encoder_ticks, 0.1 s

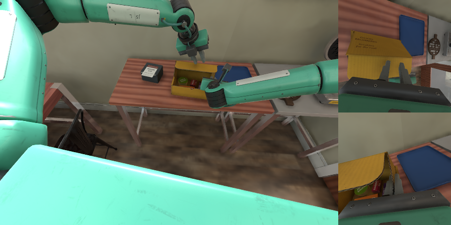R joints 101 25 -124 113 -164 77 120, 673 -92 97, 92 -2 -39, -4 -100 -4, 2. L joints 111 25 -108 96 -81 51 70, 653 -8 205, 32 -40 -86, -8 -91 40, 24. Torso joints 438. Base. Camera 126 15 532, 57 12 -81, 20 -98 0
3194,2331,638,3335,182,2919,3418,2,3316,2334,823,3138,1127,2624,2841,24,438,0,0,2048

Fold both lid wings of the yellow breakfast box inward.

3192,2329,639,3333,185,2924,3419,42,3316,2334,823,3138,1127,2624,2841,24,438,0,0,2048
